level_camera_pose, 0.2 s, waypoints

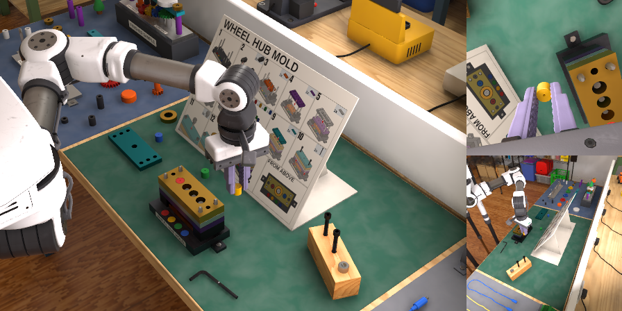R 7 867 957, 0 100 0, -89 0 -45, 17. Base. Camera 1861, 0 64 77, 100 0 0
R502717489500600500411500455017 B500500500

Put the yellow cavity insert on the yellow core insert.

R492709492499600500415499448000
